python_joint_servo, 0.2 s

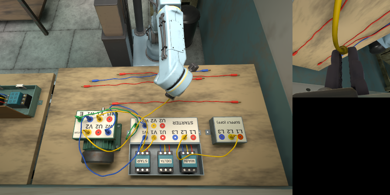R joints 85 21 -5 76 -30 119 -6, 106 -462 160, 15 24 -96, -83 55 1, 10. Torso joints 291. Base. Camera 13 -753 779, -3 40 -92, 100 -1 -4
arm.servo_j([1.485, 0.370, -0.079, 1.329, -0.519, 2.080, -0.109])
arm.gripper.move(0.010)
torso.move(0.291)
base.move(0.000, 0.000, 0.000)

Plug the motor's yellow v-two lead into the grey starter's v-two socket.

arm.servo_j([1.483, 0.363, -0.055, 1.223, -0.613, 2.083, -0.166])
arm.gripper.move(0.000)
